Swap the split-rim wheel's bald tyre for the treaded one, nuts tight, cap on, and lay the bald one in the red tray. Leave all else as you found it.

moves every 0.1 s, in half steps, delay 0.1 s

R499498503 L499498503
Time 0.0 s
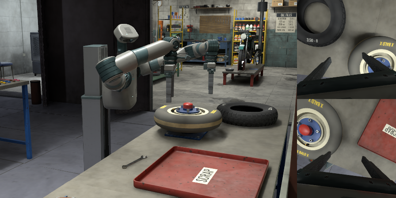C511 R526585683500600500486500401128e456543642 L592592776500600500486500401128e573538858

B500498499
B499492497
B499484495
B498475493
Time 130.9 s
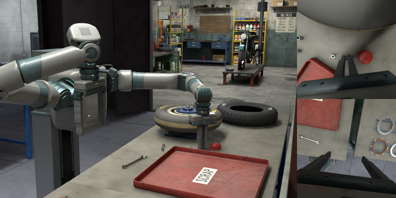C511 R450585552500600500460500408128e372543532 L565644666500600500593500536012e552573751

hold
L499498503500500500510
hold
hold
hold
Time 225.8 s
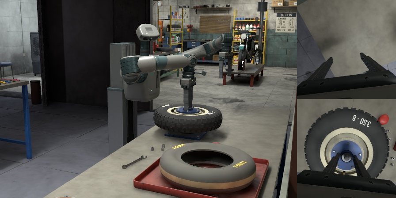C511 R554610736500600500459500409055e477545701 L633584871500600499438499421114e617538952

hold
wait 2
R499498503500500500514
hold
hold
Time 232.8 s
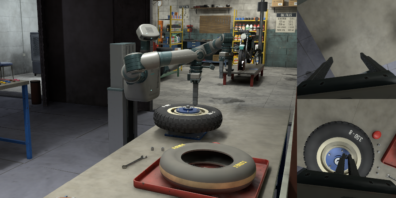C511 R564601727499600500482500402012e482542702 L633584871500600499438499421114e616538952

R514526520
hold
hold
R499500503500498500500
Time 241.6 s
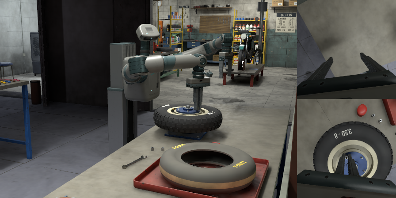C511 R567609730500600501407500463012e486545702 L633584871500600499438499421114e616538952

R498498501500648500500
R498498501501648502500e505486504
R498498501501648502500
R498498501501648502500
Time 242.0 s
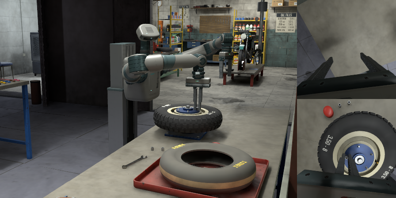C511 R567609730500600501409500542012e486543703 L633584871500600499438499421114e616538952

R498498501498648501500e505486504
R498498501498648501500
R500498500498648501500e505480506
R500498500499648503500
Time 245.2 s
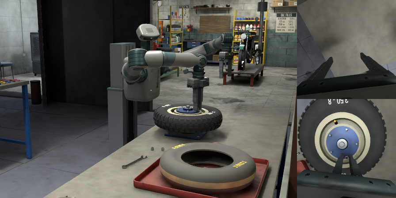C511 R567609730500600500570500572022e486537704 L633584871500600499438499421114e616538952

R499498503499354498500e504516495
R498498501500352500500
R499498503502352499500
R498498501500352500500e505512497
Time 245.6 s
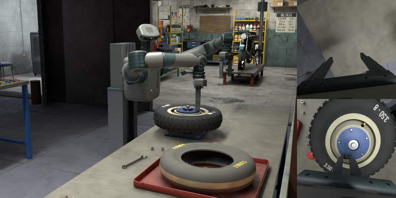C511 R567609730500600500497500600022e486539704 L633584871500600499438499421114e616538952

R498498501502354499500
R498498501500354500500
R499498503500354500500e505512497
R499498503499352498500
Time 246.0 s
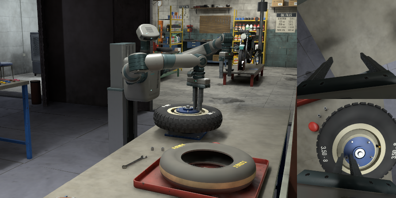C511 R567609730500600500426499568022e486542703 L633584871500600499438499421114e616538952

R499498503500352500500
R498498501500352500500e505512497
R498498501500354500500
R498498501502354499500
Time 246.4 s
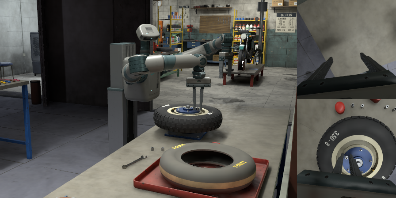C511 R567609730500600500400500494022e486544702 L633584871500600499438499421114e616538952

R498500501500354500500e506508499
R498498501500352500500
R498498501500352500500
R499498503500360500500
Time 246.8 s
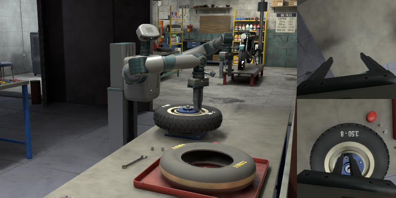C511 R567609730500600500435500424022e487546702 L633584871500600499438499421114e616538952

R498498501500396500500
R498498501499438498478
hold
R498498501500496500500e503496501
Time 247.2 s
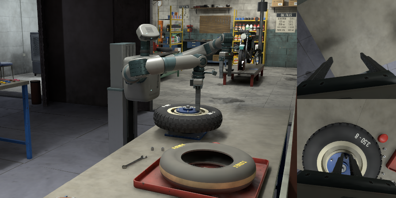C511 R567609730500600500484500401022e487548702 L633584871499600499438499421114e616538952

R498498501500540500500e504490503
R500498500500586500500
R500498500498624501500
R500498500500640500500e505486504
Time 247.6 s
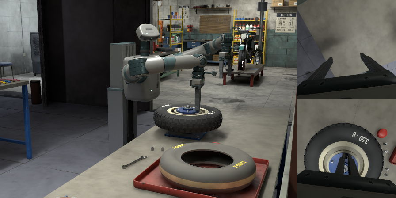C511 R567609730500600501461501408012e487547702 L633584871500600499438499421114e616538952

R500498500500646500500
R498498501500648500500
R498498501500648500500e505486504
R498498501500648500500
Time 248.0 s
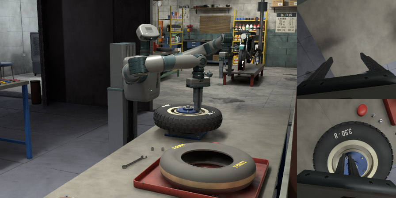C511 R567609730500600500407500463012e486545702 L633584871500600499438499421114e616538952

R498498501501648502500
R498498501501648502500e505484504
R498498501501648502500
R498498501500648500500
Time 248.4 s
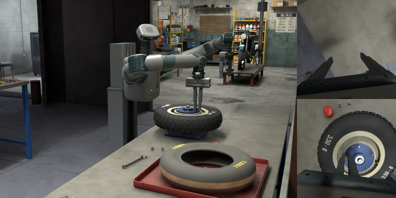C511 R567609730500600501409500541012e486543703 L633584871500600499438499421114e616538952

R498498501498648501500e505486504
R498498501501648502500
R498498501501648502500e505482506
R498498501501648502500
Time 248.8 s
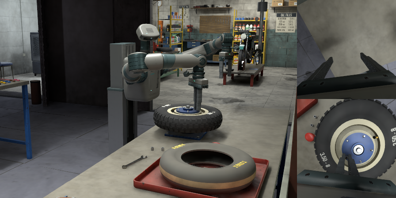C511 R567609730500600501467500594012e486541703 L633584871500600499438499421114e616538952

R498498501501648502500
R498498501501648502500e505482506
R498498501501648502500
R498498501501648502500
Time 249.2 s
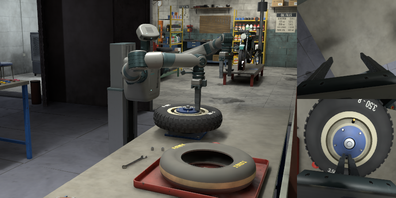C511 R567609730500600501545499589012e485539704 L633584871500600499438499421114e616538952

R498498501499648503500e506478508
R498498501499648503500
R498498501501648502500
R498498501500648500500e506480508
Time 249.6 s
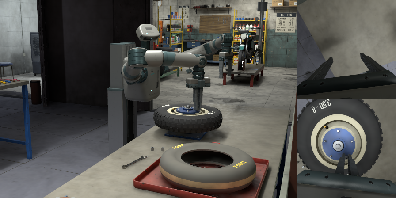C511 R567609730500600501596500529012e485536705 L633584871500600499438499421114e616538952

R498498501500648500500
R498498501500640500500
R498498501501602502500
R498498501501560502500
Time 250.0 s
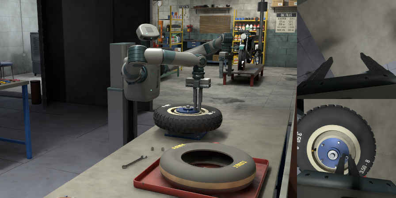C511 R567609730500600500592500461012e485533706 L633584871500600499438499421114e616538952

hold
hold
hold
hold
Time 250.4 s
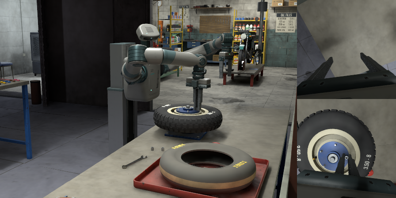C511 R567609730500600501579500438012e485532706 L633584871500600499438499421114e616538952

R498498501500498500510
R498498501500490500500
R498498501500454500500e507502501
R498498501500412500500
R498498501500378500500
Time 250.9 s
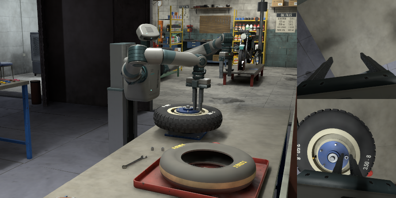C511 R567609730500600501583500444022e485533706 L633584871500600499438499421114e616538952

R498498501500362500500e506516495
R498498501499356498500
R499498503499354498500
R499498503499352498500e504516495
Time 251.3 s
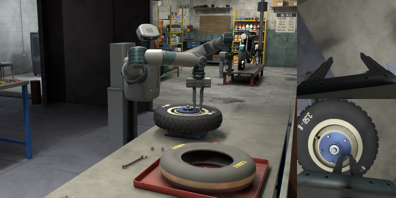C511 R567609730500600501600500509022e486535705 L633584871500600499438499421114e616538952

R498498501500352500500
R498498501500352500500
R498498501500354500500e507516496
R498498501500354500500
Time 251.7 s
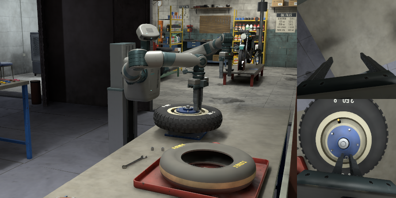C511 R567609730500600500562500578022e486538704 L633584871500600499438499421114e616538952

R498498501502354499500
R499498503502352499500e505514497
R498498501502352499500
R498498501499352498500
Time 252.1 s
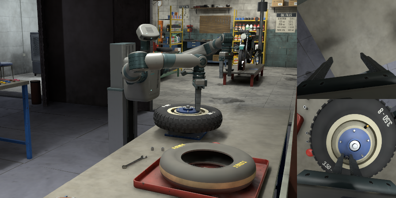C511 R567609730500600501488499599022e486541703 L633584871500600499438499421114e616538952

R498498501499354498500e505512497
R499498503499354498500
R499498503500354500500
R499498503500352500500e508512498
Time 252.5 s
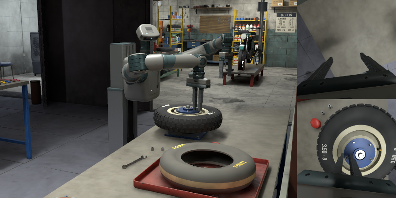C511 R567609730500600500420500560022e486543703 L633584871500600499438499421114e616538952

R498498501500352500500
R498498501500352500500
R498498501500352500500e504508498
R498498501500354500500
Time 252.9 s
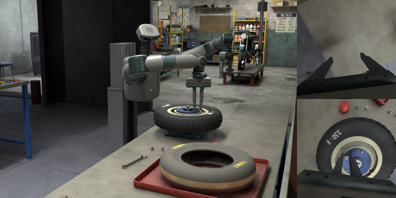C511 R567609730500600500401500484022e486545702 L633584871499600499438499421114e616538952

R498498501500354500500
R498498501500354500500
R498498501500360500500e506508499
R498498501500396500500
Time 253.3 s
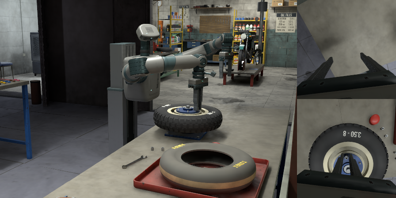C511 R567609730500600500443500418022e487547702 L633584871500600499438499421114e616538952

R498498501500438500478
R499498503500472500500
R499498503500496500500
R498498501499538498500
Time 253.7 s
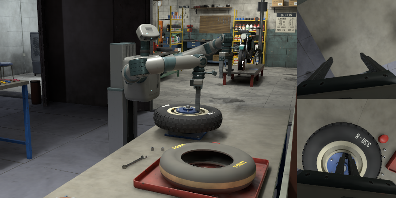C511 R567609730500600501483500401012e487547702 L633584871500600499438499421114e616538952

R498498501500580500500
R498498501500614500500e501492502
R498498501500630500500
R498498501500636500500
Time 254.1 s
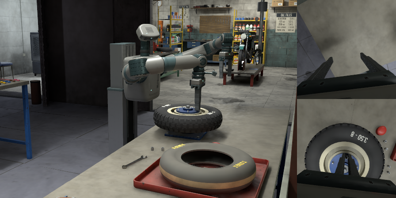C511 R567609730500600501454500411012e487547702 L633584871500600499438499421114e616538952

R498498501500636500500e505486504
R498498501500638500500
R498498501500638500500
R498498501501638502500
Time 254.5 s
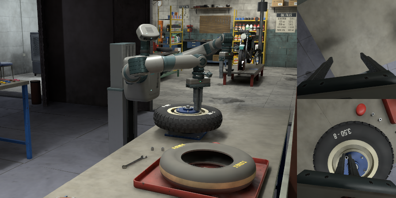C511 R567609730500600501406500465012e486545702 L633584871500600499438499421114e616538952

R498498501501638502500e505486504
R498498501501638502500
R498498501498638501500
R498498501498638501500e505484504
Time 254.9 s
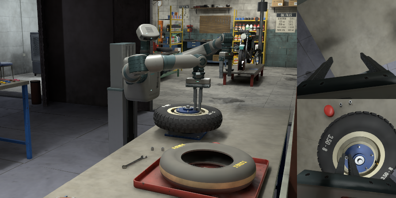C511 R567609730500600501408500539012e486543703 L633584871500600499438499421114e616538952

R498498501500638500500
R498498501500638500500
R500498500500634500500e505484506
R500498500501620502500
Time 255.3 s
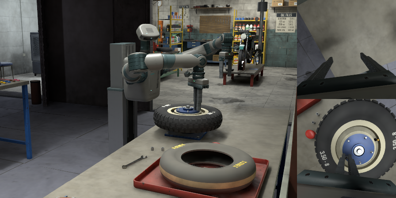C511 R567609730500600500451500587012e486541703 L633584871500600499438499421114e616538952

R500498500501604502500
R500498500500586500500
R500498500500568500500
R500498500500546500500
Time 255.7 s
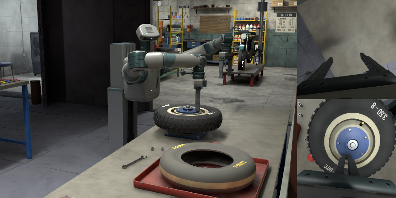C511 R567609730500600501518499598012e486540704 L633584871500600499438499421114e616538952

hold
hold
hold
hold
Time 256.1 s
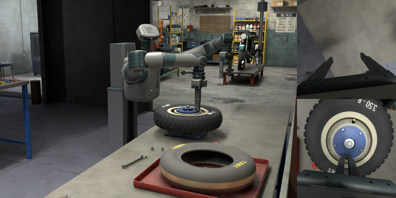C511 R567609730500600501536499593012e486539704 L633584871500600499438499421114e616538952

hold
R498498501500502500510
hold
R498498501
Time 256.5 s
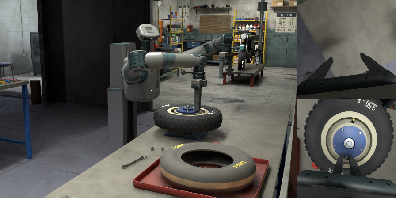C511 R567609730500600501537500593022e486539704 L633584871500600499438499421114e616538952

hold
R498486501
R498468501
R495454487500496500500
R489448461500488500500e483486502
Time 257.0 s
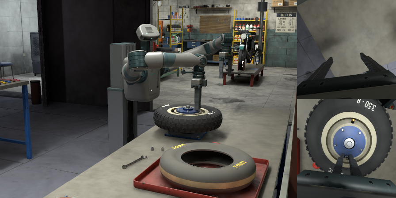C511 R567608730500600501537499593022e486539704 L633584871500600499438499421114e616538952

R481458427500478500500
R474472401500466500500
R470486383499456498504
R468496375499450498500
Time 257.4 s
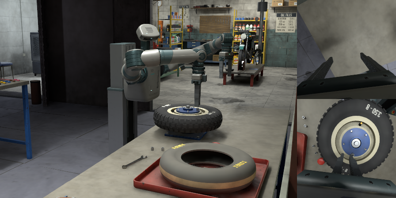C511 R565601721500600501528499596022e481538704 L633584871500600499438499421114e616538952

R467498373497448499500e469524491
R467498373498448501500e477518494
R467498373498448501500e482514496
R467500373498448501500
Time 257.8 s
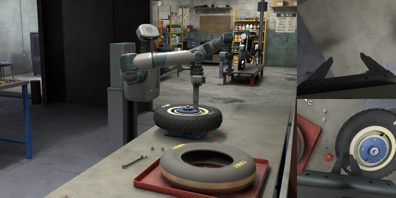C511 R560601701500600501501499600026e475543702 L633584871500600499438499421114e616538952

R468508375497448499500
R469520377497448499500
R470542387497448499500
R474566405498448501500
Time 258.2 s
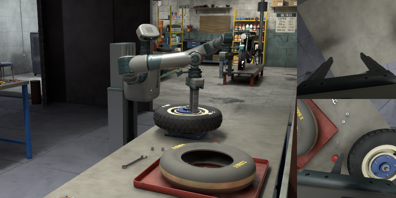C511 R555602681500600501473499596026e473546701 L633584871500600499438499421114e616538952

R481592427498448501500
R486610451497448499500e505536493
R493618472497448499500
R494616488499448498500
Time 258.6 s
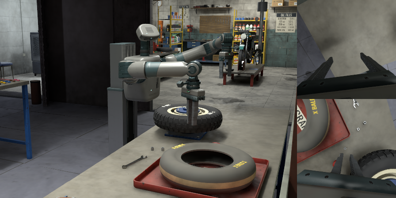C511 R552615668500600501447499585026e473551700 L633584870500600499438499421114e616538952

R496602497499452498500
R498582501499460498500
R499556503499472498500
R499530503500484500500
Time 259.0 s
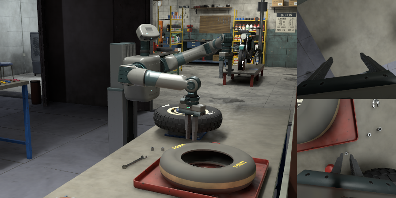C511 R551632666500600501427499568026e473557699 L633584870500600499438499421114e616538952

hold
R499500503
hold
hold
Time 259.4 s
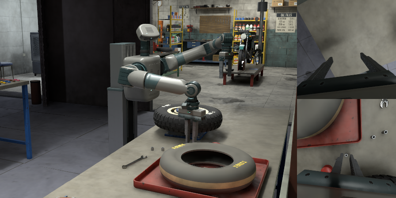C511 R551636666500600501422499563026e473558699 L633584870500600499438499421114e616538952

hold
hold
R499494503
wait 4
R499514503497500499500
R501530502
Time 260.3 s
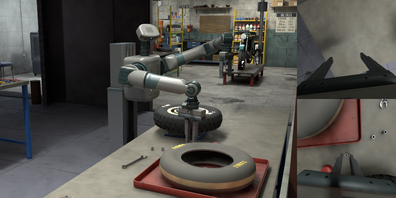C511 R551636666500600501422499563026e474558699 L633584870500600499438499421114e616538952

R499542503497498499500
R501540502
R499526503
hold
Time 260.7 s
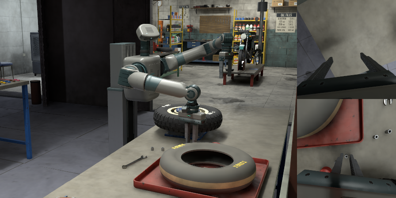C511 R551641666500600500422500562026e474560699 L633584871500600499438499421114e616538952

hold
hold
R499498503500500500474
hold
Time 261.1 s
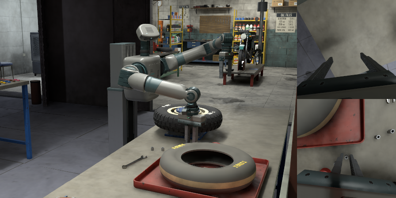C511 R551643666500600500421500562026e474561699 L633584871500600499438499421114e616538952

hold
hold
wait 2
R498476501500494500500
R498454501500484500500
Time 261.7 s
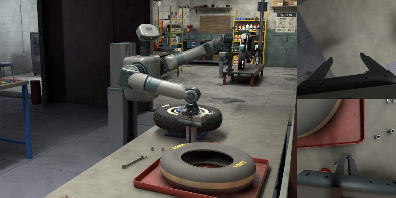C511 R551643666500600500421500562012e474561699 L633584871500600499438499421114e616538952

R499420503500472500500e497472504
R499396503500460500500e500464504
R499376503500454500500e503458505
R498368505500450500500e507456505
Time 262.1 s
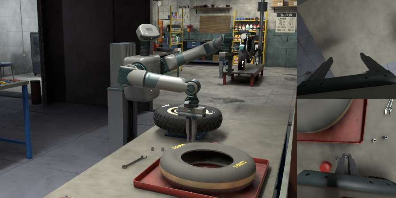C511 R552632666500600500413501549012e473558699 L633584870500600499438499421114e616538952

R498366514498450501500
R498370530498450501500
R495384556498450501500
R492404582501450502500
